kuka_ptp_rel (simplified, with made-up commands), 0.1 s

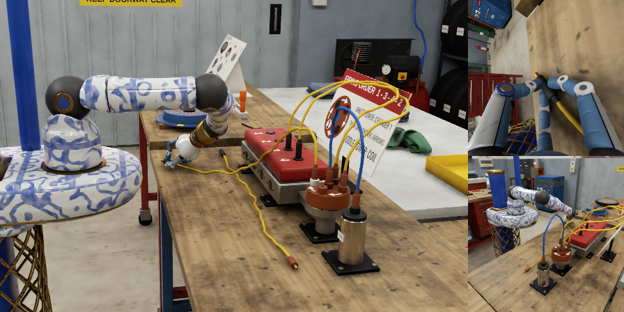R joints 13 85 61 97 -26 40 90, 346 380 833, -49 59 -64, 41 -50 -77, 13, tips 0 -15 144, 14 3 143, -14 4 143. Torso joints 579. Base. Camera 150 -1378 1437, 22 92 -31, 97 -22 2

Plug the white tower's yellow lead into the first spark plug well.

PTP_REL {A1 0.14, A2 -0.78, A3 0.36, A4 0.42, A5 0.40, A6 0.18, A7 0.31}
GRIP(0.0)
